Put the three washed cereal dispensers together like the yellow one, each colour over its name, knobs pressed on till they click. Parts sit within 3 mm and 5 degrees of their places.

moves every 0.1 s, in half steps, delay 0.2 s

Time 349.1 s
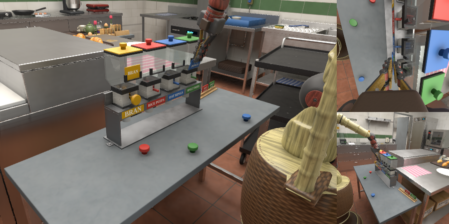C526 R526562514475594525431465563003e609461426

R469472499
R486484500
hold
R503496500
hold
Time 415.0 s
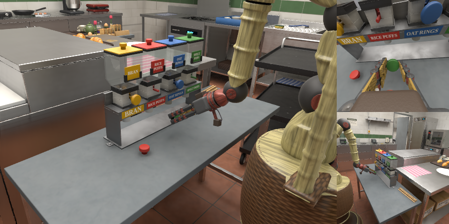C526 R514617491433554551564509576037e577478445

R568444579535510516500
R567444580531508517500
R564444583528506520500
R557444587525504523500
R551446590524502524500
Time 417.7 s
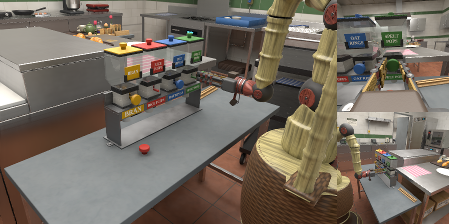C526 R542590533427500568568500573037e598488470

hold
R500500500
R499506501
R497512503
R496516504500498500500
R493516507
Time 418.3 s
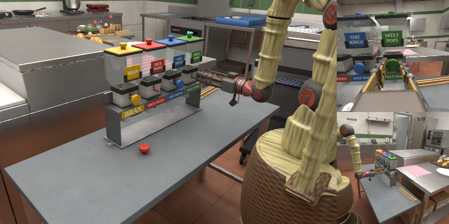C526 R541592534427500568568500573037e597489472

R491516508
R490508510
R490502510
R489498511
R489496511
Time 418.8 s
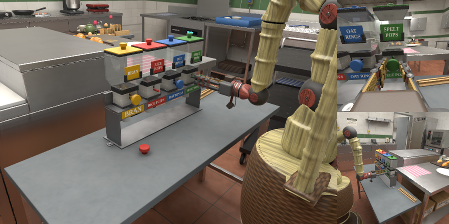C526 R539595536426500568568500574037e595493475

R491496508
R496496504
hold
hold
R499496499500500500500
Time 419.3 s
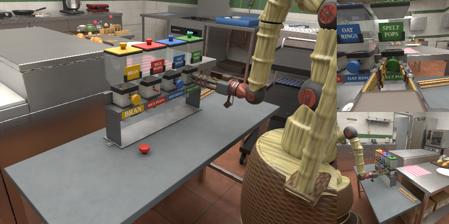C526 R537595538427500568568500573037e594493476

hold
hold
R497498500
R496498501
R493498504
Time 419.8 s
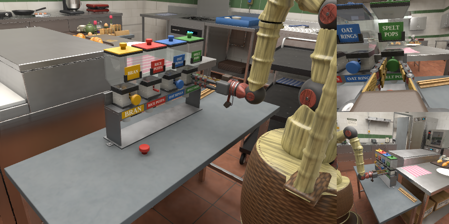C526 R537595538427500568568500573037e593493475

R489496508
R484496512
R481496515
R480496517500498500500
R480496519
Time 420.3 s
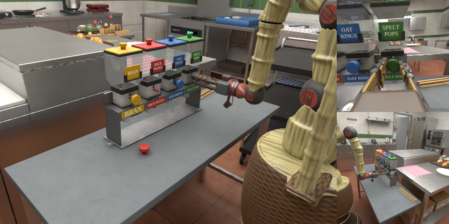C526 R537596538427500568568501573037e593493476

hold
hold
hold
hold
R484494515
R487494513
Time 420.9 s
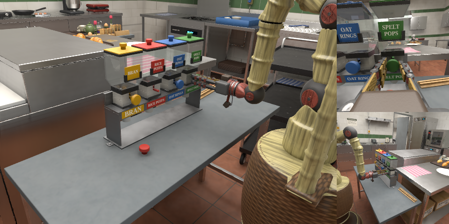C526 R536596539427501568568501573037e593493476

R491494508
R496494504
R500494500
R504494496
R507494493
R509494492
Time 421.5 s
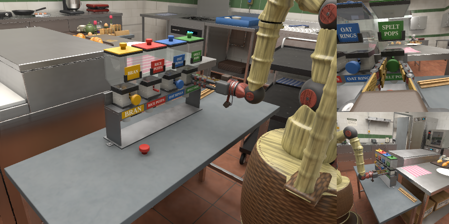C526 R536596539426501568568501574037e593493476

hold
hold
hold
R501498499
R500498500
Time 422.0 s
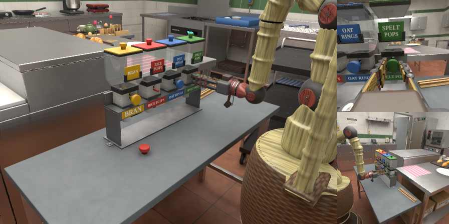C526 R537595538426500568568501574037e594492475

R499498501
R497498503500500500515
hold
hold
hold
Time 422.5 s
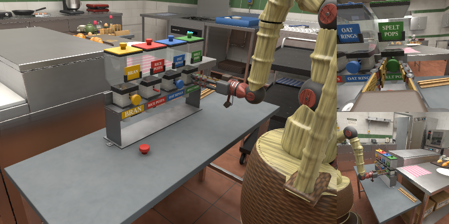C526 R536595539426500568568501574037e593493475

hold
hold
hold
hold
hold
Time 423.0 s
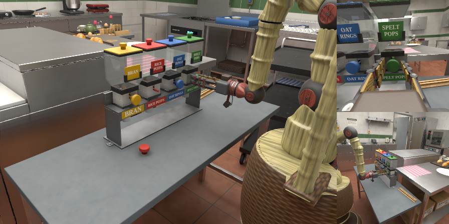C526 R536595539426500568568501574052e593493476

hold
R506496494
R511496489
R523496478
R534496467
